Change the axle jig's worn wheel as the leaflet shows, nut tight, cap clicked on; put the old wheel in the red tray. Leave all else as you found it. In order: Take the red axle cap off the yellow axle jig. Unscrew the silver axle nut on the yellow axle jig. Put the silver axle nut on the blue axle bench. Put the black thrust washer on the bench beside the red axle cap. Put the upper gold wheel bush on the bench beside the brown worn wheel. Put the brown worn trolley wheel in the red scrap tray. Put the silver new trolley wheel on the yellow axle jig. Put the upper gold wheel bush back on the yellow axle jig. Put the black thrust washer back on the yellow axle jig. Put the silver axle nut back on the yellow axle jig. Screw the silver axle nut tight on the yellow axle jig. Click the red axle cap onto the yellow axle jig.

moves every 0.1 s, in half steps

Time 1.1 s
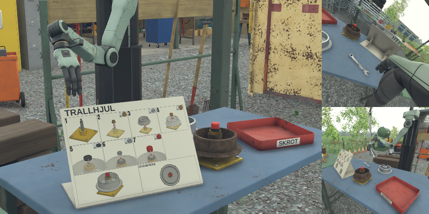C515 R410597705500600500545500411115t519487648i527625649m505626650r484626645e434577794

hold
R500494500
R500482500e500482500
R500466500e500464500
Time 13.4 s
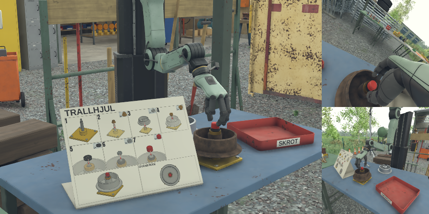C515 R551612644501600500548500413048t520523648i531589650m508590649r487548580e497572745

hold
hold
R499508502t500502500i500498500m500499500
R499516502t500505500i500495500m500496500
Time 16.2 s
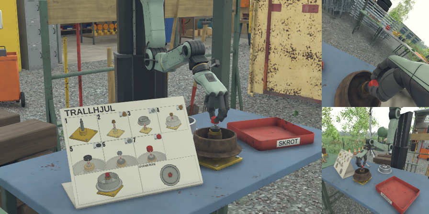C515 R551608644500600499548499412020t520538648i531575649m508578650r487550568e497572744

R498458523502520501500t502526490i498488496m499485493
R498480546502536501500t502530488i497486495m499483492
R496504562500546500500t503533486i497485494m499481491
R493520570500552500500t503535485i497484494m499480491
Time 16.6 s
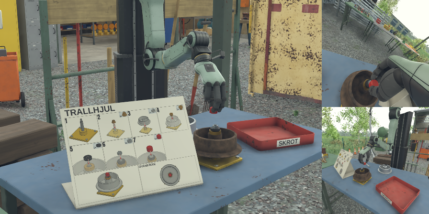C515 R550603653500600500525500403019t520538648i531575649m508578649r487552568e495573751

R493526572502554501500
R494528571502556501500m500481492
R493528570500556500500
R493528572502558501500
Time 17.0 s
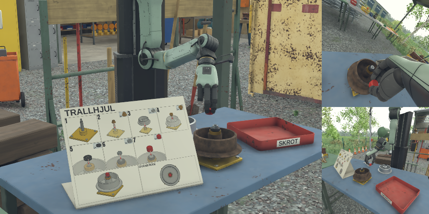C515 R548608669500600499483499401019t520538648i531575649m507578649r487552568e490573759

R494530575502560501500
R494534575502560501500
R494550568504556501500
R497568558504552501500
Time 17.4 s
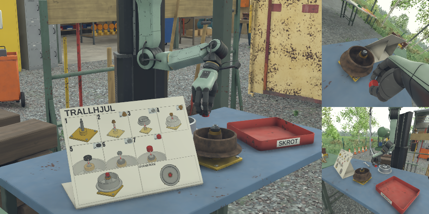C515 R546616685500600499442499419019t520538648i531575649m507578650r487552568e489573759

R498590536504542501500
R498604516503528500500
R500598507503518500500
R500580503502512501500
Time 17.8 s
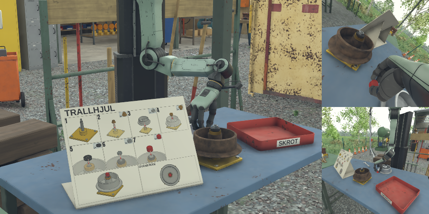C515 R546637690500600500424500436019t520538648i531575649m507578650r487552568e493573757

R499558502
R499540502
R500520500
Rt502532487i498486495m500482492
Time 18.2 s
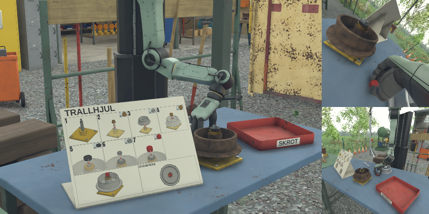C515 R546646691499600500422499437019t520538648i531575649m507578649r487552568e495573756

Rt502533486i498486495m500482492
Rt503535485i497485495m499481492
Rt502527490i498489496m499485494
Rt500509497i499496499m500495498
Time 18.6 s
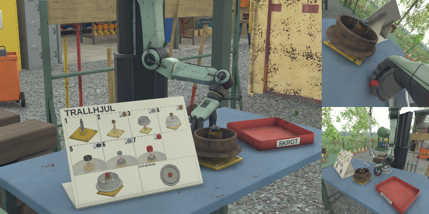C515 R546646690499600500422499437019t519538648i531575649m507578649r487552568e495573756

Rt500499500i501500500m501500500
Ri500501500m501501500
Rt501500500
Ri500501500m500501500
Rt500498500i500503500m500503500
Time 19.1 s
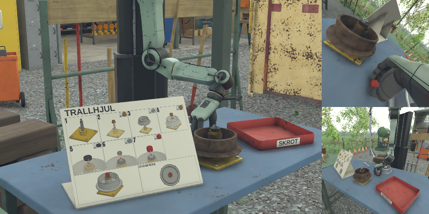C515 R546647690499600500422499437024t520535648i531576649m508580649r487552568e495573756

Rt500493500i500508500m500507500r500498503
R500496500t500492500i500508500m500507500r500497507
R500476500t500495500i500505501m500503500r500497508
R500456500t500499500i500501501m500499500r500499507
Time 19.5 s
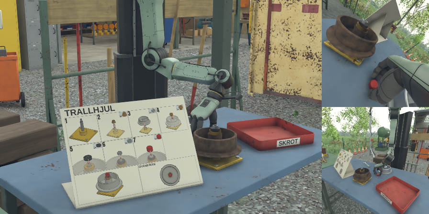C515 R546645690500600500422500437038t520528648i531584649m508587649r487549574e494573756

R500450500m500497500r500499505
R500456500r500500503
R500474500r500500502
hold
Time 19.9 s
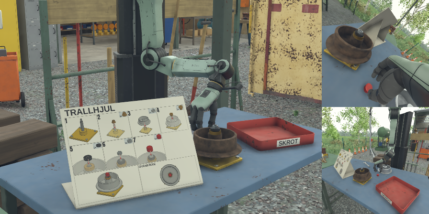C515 R546635690500600500422500437036t520528648i531584650m508584649r487549579e493573757

hold
hold
Rt500496501i499506501m500495498
Rt500483503i496520503m499481485
Rt499469502i492531501m499470462
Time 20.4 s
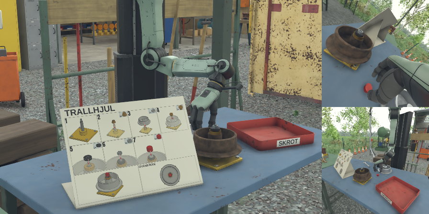C515 R546636691500600500422500437042t519523650i530592652m507576644r487549580e494573757

Rt500466498i493532497m500478455
Rt500476496i493520495m501491465
Rm501498479
Ri497503499m501499489
